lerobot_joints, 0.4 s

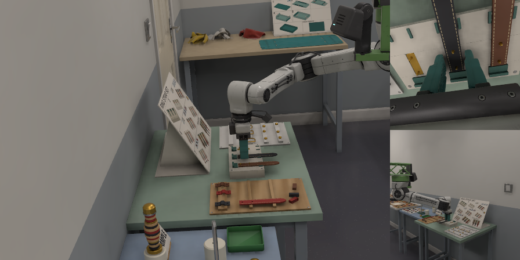R joints 39 75 -95 110 74 -90 59, 829 85 40, 0 0 -100, -22 98 0, 33. Torso joints 357. Base. Camera 489 1775 805, 27 -89 -36, -96 -26 -9
{"j1.pos": 39.1, "j2.pos": 75.1, "j3.pos": -95.4, "j4.pos": 110.3, "j5.pos": 74.3, "j6.pos": -90.3, "j7.pos": 59.4, "grip.pos": 35, "t1.pos": 356.7, "forward.pos": 0.0, "left.pos": 0.0, "turn_left.pos": 0.0}

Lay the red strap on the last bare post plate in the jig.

{"j1.pos": 33.3, "j2.pos": 77.0, "j3.pos": -92.6, "j4.pos": 111.5, "j5.pos": 77.0, "j6.pos": -92.4, "j7.pos": 65.7, "grip.pos": 35, "t1.pos": 355.9, "forward.pos": 0.0, "left.pos": 0.0, "turn_left.pos": 0.0}
